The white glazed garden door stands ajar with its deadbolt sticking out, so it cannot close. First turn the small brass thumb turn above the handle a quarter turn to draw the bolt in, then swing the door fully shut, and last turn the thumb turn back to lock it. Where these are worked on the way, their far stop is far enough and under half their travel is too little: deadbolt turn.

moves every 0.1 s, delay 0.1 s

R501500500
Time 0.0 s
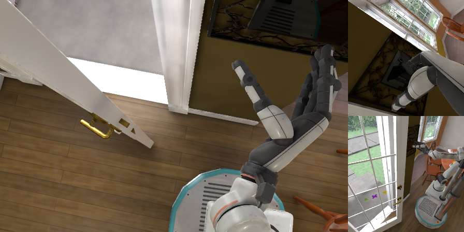C582 R549646297483497598598512518136t521485675i530648677m506649678r482650673l460647646e595674156

R497502498499499497500t500506501i500494501m500494500r500494500l500496502
R492505494497496493500t500511501i500489501m500488500r500488500l500492504
R485509489494494488500t500511501i500488501m500488500r500488500
R480512484492492483500t500512500i500489500m500488500r500488500
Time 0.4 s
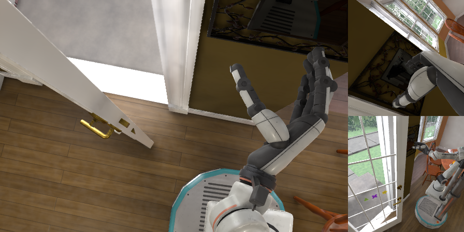C582 R545649294478504597598503522121t521495677i530637678m506638678r482639673l460640649e599675156

R474516482490491479500t500512500i500489500m500488500r500488500l501497502
R470517480489491477500t500512500i500490500m500488500r500488500l501496502
R466519480488491476500t500512500i500489500m500488500r500488500
R466519480488491476500t500512500i500489500m500488500r500488500l500494503
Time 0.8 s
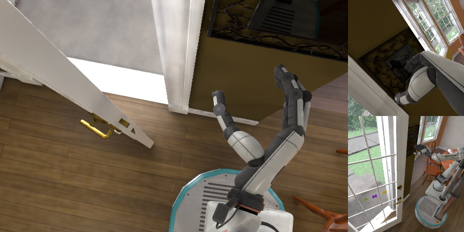C582 R532657286472528592590476535092t521510677i530624678m506623678r482624673l461636651e606677160

R465519479488491475500t500510500i500489500m500488500r500488500l500493503
R466519480489492475500t500510500i500489500m500488500r500488500l500491503
R465521480489492475500t500509500i500488500m500488500r500488500l500489502
R464521480488492475500t500509500i500494500m500495500r500495500l500488501
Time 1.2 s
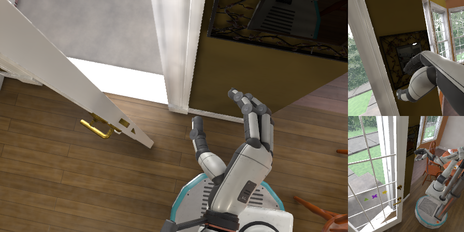C582 R518668276478552582572451550064t521523677i530609678m506608678r482608673l461624655e606674170

R464521480489492475500t500508500i500494500m500495500r500496500l500489500
R463522480490492474500t500502499i500496499r500498500l500489499
R463522481491492474500t501513498i500489498m500493499l500490499
R463523481491492474500t500501500i500499500m500499500l500500499
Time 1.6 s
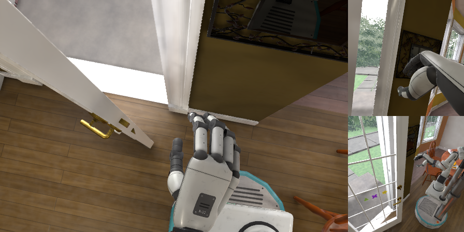C582 R503678267494569572544437564049t522531676i530601677m506602678r482604673l461609655e597670179

R463523482492492474500t500508499i500496500m500498499l500498500
R463523483493492474500t499495501i500504501m500502500
R463523484493493473500
R462524486494493473500m500502501
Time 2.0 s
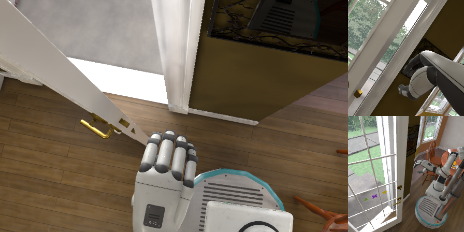C582 R488688259517574565510434574048t521532676i530601678m506602677r482604673l461607655e581666183

R461525488495493473500l500499500
R462526490496493474500
R462527491497493473500
R462526494498494474500
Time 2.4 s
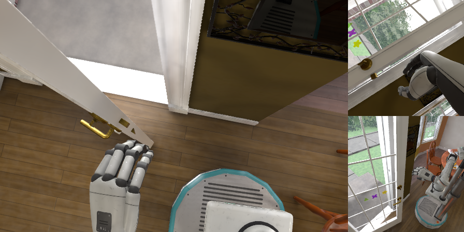C582 R472699254541566563476441577050t521530677i530602678m506603678r482604673l461606655e560666184

R461528496498494473500
R461528498498493474500
R461529501499493474500
R461529503500494474500
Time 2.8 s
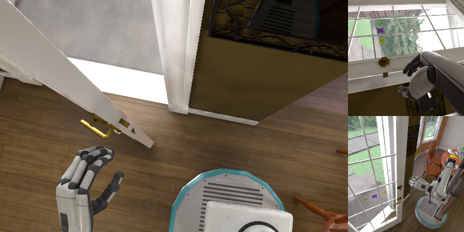C582 R455710253559546566448459575050t521530677i530602678m506603678r482604673l461606655e538671184

R461531505500494474500
R461531508501493474500
R464528509501493475500
R467525510502494478500
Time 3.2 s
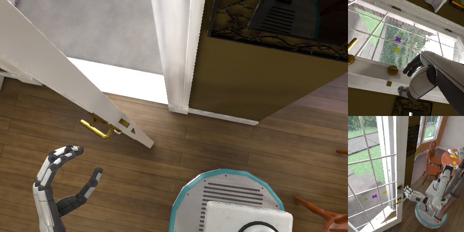C582 R438721255567519571430484570050t521530677i530602678m506603678r482604673l461606655e518681185

R473520509502495482500
R481515507501496487500
R487509506501496491500
R492506504501497495500
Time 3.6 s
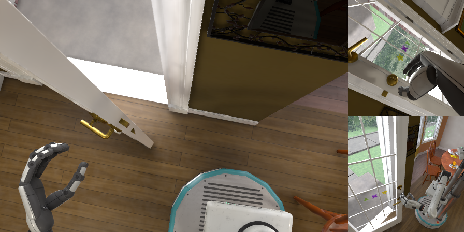C582 R428728259566502575425499566050t521530677i530602678m506603678r482604673l461606655e508689185

R497503502500499498500
R499500501500499499500
R501499501
hold
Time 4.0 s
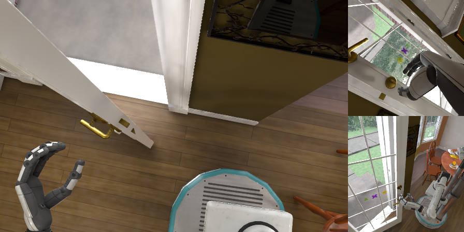C582 R426728259565500576424500565050t521530677i530602678m506603678r482604673l461606655e508690185

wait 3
R502499501
hold
hold
R503500502t500501500i500499500m500499500r500499500l500499500
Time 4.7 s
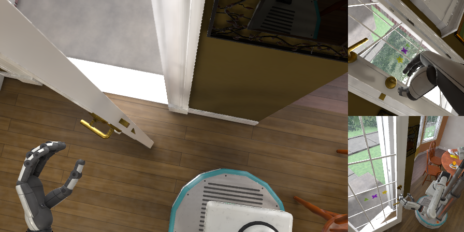C582 R427728259565500576424500565050t521530677i530602678m506603678r482604673l461606655e508690186

R507501508t500505500i500495500m500495500r500495500l500495500
R512504517500501500500m500495500r500495500l500495500
R517506525500502501500t500505500i500495500m500495500r500495500l500495500
R519506528t500504500i500495500m500495500r500495500l500495500
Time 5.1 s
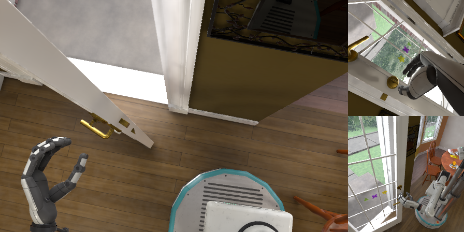C582 R431730266566500575425500566040t521535677i530597678m506598678r482598673l461601655e510688188

R519504528500501500500t500504500i500495500m500495500r500495500l500495500
R518503525t500504500i500495500m500494500r500495500l500495500
R515502520t500504500i500495500m500494500r500495500l500495500
R512500515t500504500i500495500m500494500r500495500l500495500
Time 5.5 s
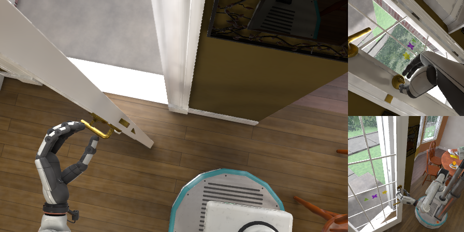C582 R438732277567500575425500567029t521540677i530591678m506591678r482592673l461595655e513685192

R508499511t500504500i500494500m500494500r500495500l500495500
R506499507t500504500i500494500m500494500r500495500l500495500
R504499504t500504500i500494500m500494500r500495500l500495500
R502499502t500505500i500494500m500494500r500495500l500495500
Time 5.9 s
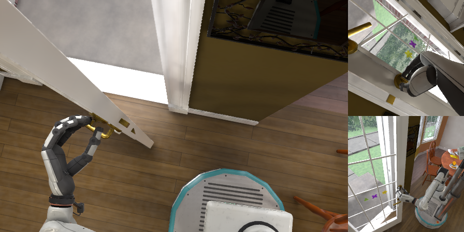C582 R440732280567500575425500567017t521545677i530583678m506583678r482585673l460588655e515684193

R502499501t500505500i500494500m500494500r500495500l501495500
R502500501t500505500i500494500m500499500r500495500l501495500
Rt500505500i500499499m500500499r500495500l500495500
Rt500505500i500500499r500495500l500495500
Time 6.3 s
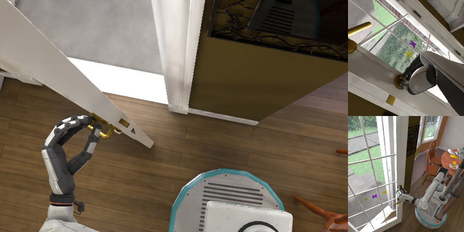C582 R440732281566500575425500566007t522551677i530579679m506580678r482579673l461582655e515684194

Rt500505500r500495500l500495500
Rt500501500i500498500
Rt501513495i499491497m500495498
Rt502526490i499484494m500492497
R502499500498500498500t504535484i499479491m501489495
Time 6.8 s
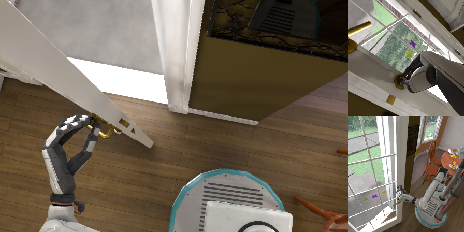C582 R441732281566500575425500566004t522555676i530580678m506580678r482574673l461577655e515684194

R502499500496500494500
R502500499492500489500i498479491m501489495r500499500
R502500499488501484500
R502500499486501480500i498478491
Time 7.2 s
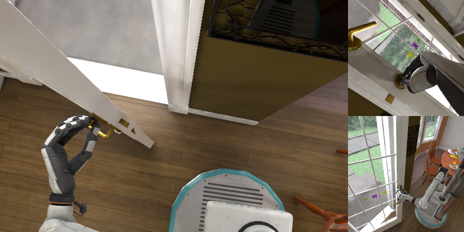C582 R441732281566498575426515565002t522556676i530580678m506579678r482574673l461577655e516683194

R502500499485500479500
R502500499485500479500
R503500499485501479500
R503500499485501479500
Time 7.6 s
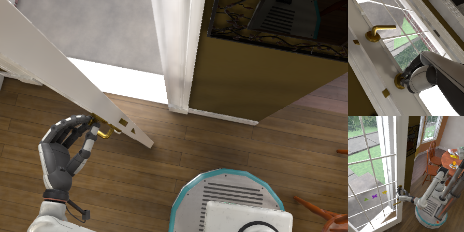C582 R441732281564493576437551558002t523556676i530580678m506579677r482573673l461577655e514685195

R503500498485501479500
R503500498485501479500
R503500498485501479500
R504500498485501478500
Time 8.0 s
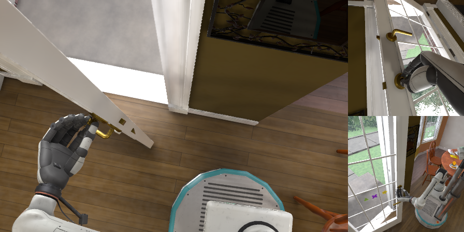C582 R441732281561490578458580543002t523556676i530580678m506579678r482573673l461577655e510689197

R504499498486502478500
R504499498486502479500
R504499498486502479500
R504499498487501480500
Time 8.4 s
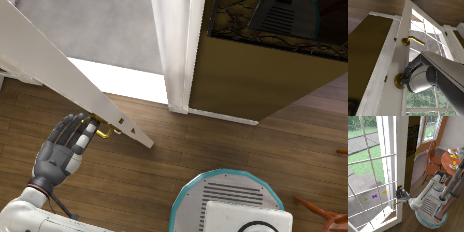C582 R441732280557488581488596523002t522556676i530580678m506579678r482573673l461577655e503696200

R504499498489501481500
R504499498491502485500
R504499498494502490500
R504499498497502494500
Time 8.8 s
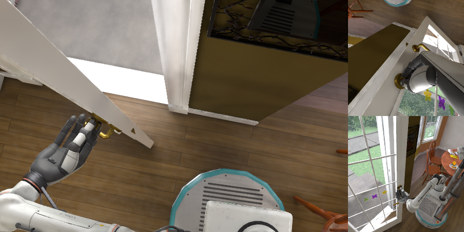C582 R441732281554488583512599506002t522556676i530580678m506579677r482573673l461577655e498704202

R503499498500501497500
hold
Rt502533486i498477490m500491496
hold
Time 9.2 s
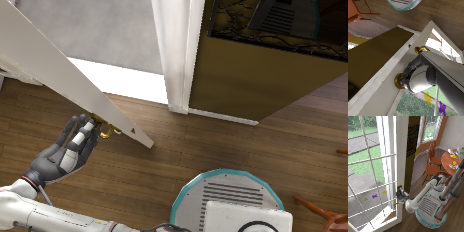C582 R441732280554487583516599505002t522556676i530580678m506578677r482573673l461577655e497705202

R505498501
R508498506502500501500
R514498514502498502500
R520498523502497503500
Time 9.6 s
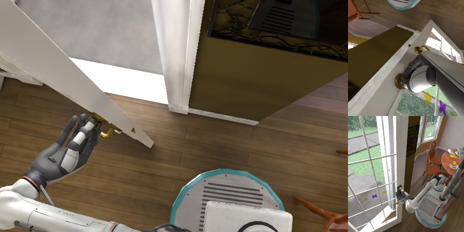C582 R443732282553487584514599506002t521556676i529579678m506578677r482573673l461577655e500702202

R526498533502496503500
R530498541502495503500
R532498547502494503500
R532498548502494503500
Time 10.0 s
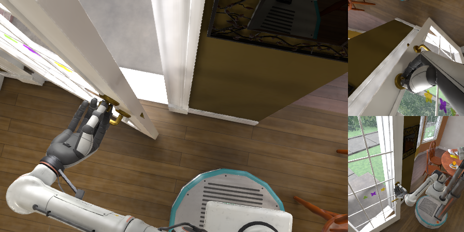C582 R453732298547487587510599510002t521556676i529579678m506578677r482573673l461577655e510691205

R530498548501493503500
R528498547500493502500
R526498547500494501500
R525498548501494501500
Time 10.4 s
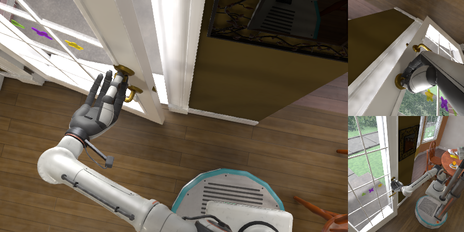C582 R463732318538487592507599511002t521556676i529579678m506579678r482573673l461577655e520685210

R522498544501494501500
R519498537500495500500
R515498529500496500500
R512498524500497501500
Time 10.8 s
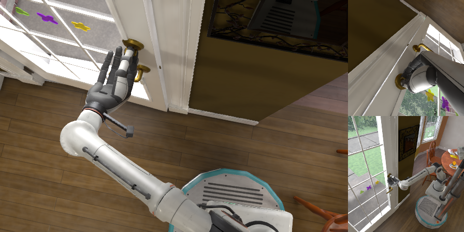C582 R469732334530487594506599512002t520556676i529579678m506579678r482573673l461577655e525683214

R511498521500497501500
R509498518t505533485i499478491
R508498514501499500500
R507498511501499500500
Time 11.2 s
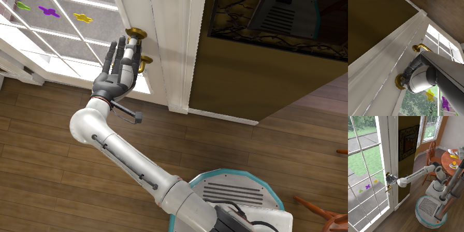C582 R471732342527487595505599512002t520556676i528579678m506579678r482573673l461577655e526683217

R507498508
R506498507
R506498507501499500500
R506498508
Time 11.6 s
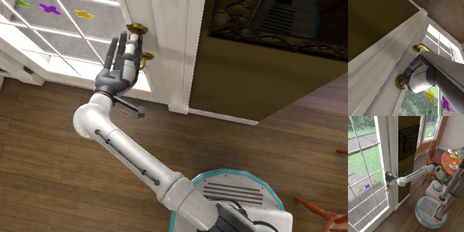C582 R472732344525487596505599512002t520556676i528579678m506579678r482573673l461577655e527683217

R506498506
hold
hold
R504498503502501506500
R504498503503501512500t506533486
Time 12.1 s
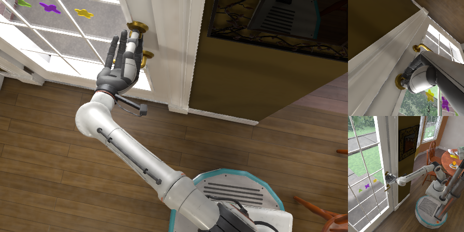C582 R472732345525487596504599512002t520555676i528578678m506579677r482573673l461577655e527683217

R504498503505500518500
R503498503506500523500
R503497503506501526500
R503497503506501527500
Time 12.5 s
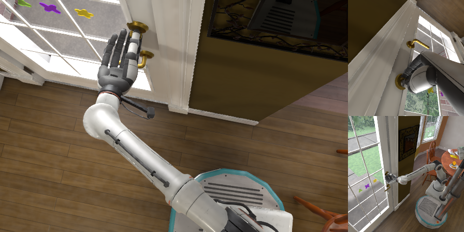C582 R472732345529489595476595519002t519555676i528578678m506580678r482573673l461577655e533679214

R503497503507500527500
R503497503507500527500
R503496503507500527500t508534486
R503496503506500526500
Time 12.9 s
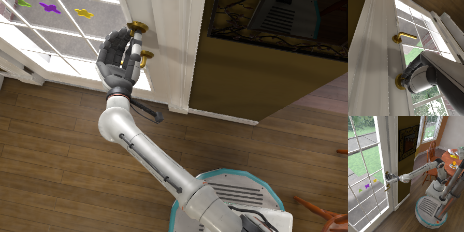C582 R471732345533493594441576526002t520555676i528578678m506580678r482573673l461577655e539675211

R503496503506500525500
R503496503506501525500
R503496503506501525500
R503496503507500524500
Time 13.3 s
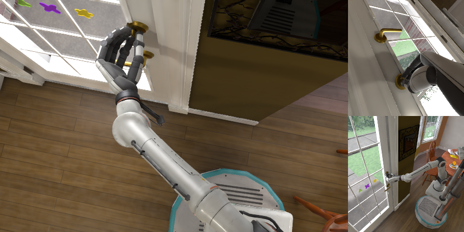C582 R471733345535498594418548531002t520556676i528578678m506580678r482573673l461577655e543673209

R503496503507500525500
R503496503507501526500
R503496503506501525500
R503496503506501524500
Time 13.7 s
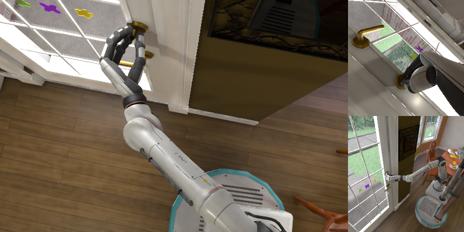C582 R471733345534503594407513534002t520555676i528578678m506580678r482573673l461577655e543673210

R503496503505501519500
R503496503504500513500
R503496503503500508500
hold
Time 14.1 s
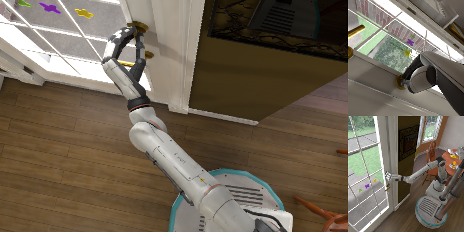C582 R471733345532506594406489533002t520555676i528577678m506580678r482573673l461577655e543673211

hold
R503496502500501499500t506526490i500485494m500491496
R503496501499501497500t502509497i500495498m500497499
R502496500499501496500t500499500i500501500m500501500r500501500
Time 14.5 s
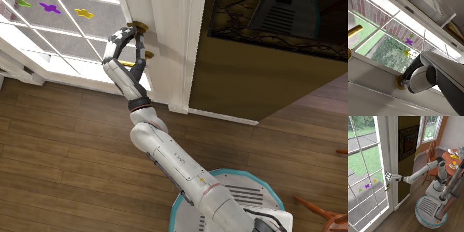C582 R471732345533506594406490533003t520555676i529578678m506580678r482573673l461577655e543673210

R502497499499501496500t500499500r500502500l500502500
R501497496500501497500t499498500i499501500m500502500r500503500l500503500
R500497491500500497500t499498500i499501500m500502500r500503500l500504500
R498498481499500498500t500494500i500504499m500505500r500507500l500507500
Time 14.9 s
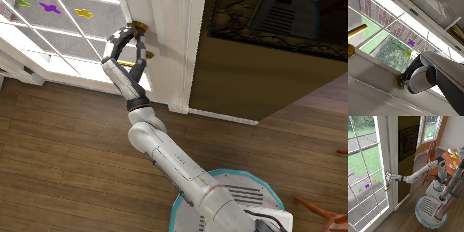C582 R471732344534505594406496534008t520553676i528581678m506583678r482576673l461579655e543673209

R496499472499500499500t501489500i501512500m500510500r501510499l500509500
R493499466500500499500t501485500i502515499m500514500r500516500l500516500
R492499464t501486500i501514500m500512500r500512500l501514500
R493499464r499513500l500513500
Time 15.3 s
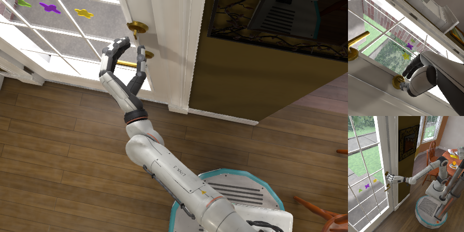C582 R468732332533505594406498533034t521540676i529594678m506595678r483590672l461593655e546670203

R494498468m500502500
R496499477
R498500485
R499499493
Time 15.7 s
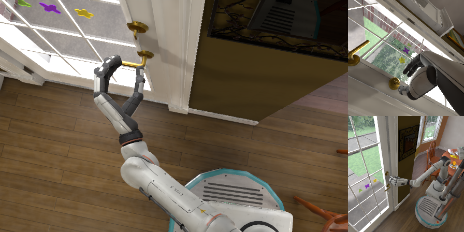C582 R466732320533505594406498534044t521534676i529599678m506599678r482599672l461602655e547669199

hold
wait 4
R501499499
hold
hold
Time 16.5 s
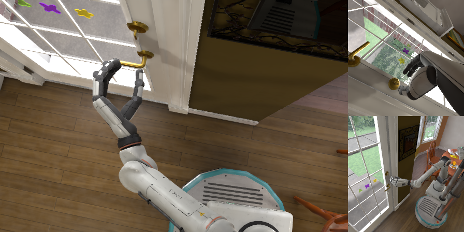C582 R465732319534505594406498534045t521533676i529600678m506599678r482599672l461602655e547669199

R501498499
hold
R501499499
hold
hold
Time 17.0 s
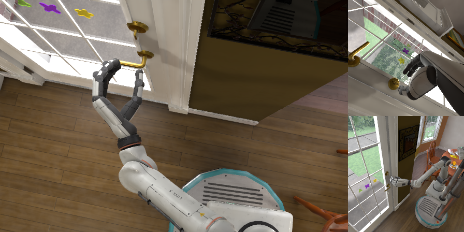C582 R465732319534505594406498534045t521533676i529600678m506599678r482599672l461602655e547669199

hold
hold
hold
hold
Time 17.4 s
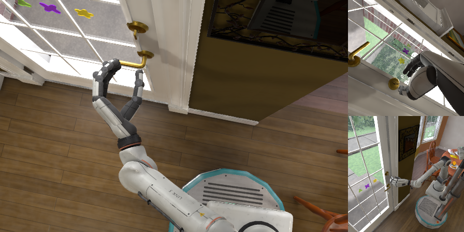C582 R465732319534505594406498534045t521533676i529600678m506599678r482599672l461602655e547669199

hold
hold
hold
hold
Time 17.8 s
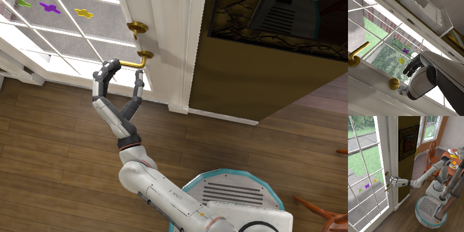C582 R465732319534505594406498534045t521533676i529600678m506599678r482599672l461602655e547669199

done
